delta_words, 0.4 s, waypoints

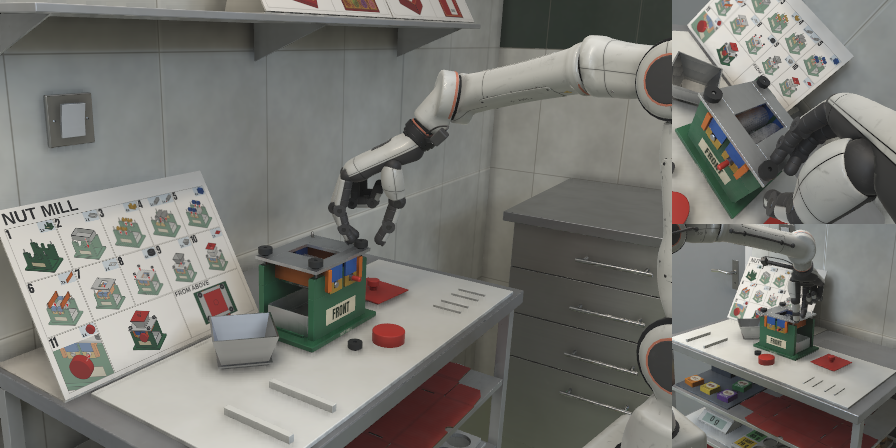R 63 355 1205, -4 100 1, -98 -4 19, 31, tips 21 41 176, 34 95 178, 9 92 177, -14 57 94, -30 55 85. Base. Camera 530, 0 27 96, 100 -2 0

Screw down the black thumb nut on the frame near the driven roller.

R left 9 near 15 tipaway 0 close 2t501500500i499498499m500500500r500501500l500500500 B500500500
